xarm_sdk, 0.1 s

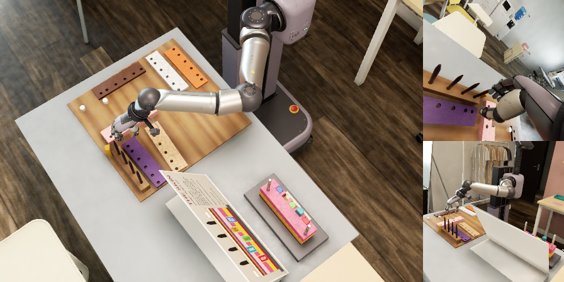R 102 -698 162, 0 0 -100, -41 -91 -1, 30, tips 12 18 105, 18 60 105, 3 61 105, -10 61 102. Base. Camera 865 -874 1576, -37 24 -90, 58 81 -2
arm.set_servo_cartesian([101.8, -697.9, 162.1, -179.7, -0.1, -24.0])
arm.set_gripper_position(312)
arm.move_thumb(12.2, 18.5, 104.5)
arm.move_index(17.8, 60.4, 105.0)
arm.move_middle(2.9, 61.0, 105.3)
arm.move_ring(-10.2, 61.4, 101.7)
base.move(0.0, 0.0, 0.0)

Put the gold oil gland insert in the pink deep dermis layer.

arm.set_servo_cartesian([56.3, -746.8, 151.9, -180.0, -0.4, -26.5])
arm.set_gripper_position(314)
arm.move_thumb(12.3, 19.1, 104.5)
arm.move_index(17.7, 60.4, 105.0)
arm.move_middle(2.9, 61.0, 105.2)
arm.move_ring(-10.2, 61.5, 101.7)
base.move(-0.1, 0.3, 0.0)
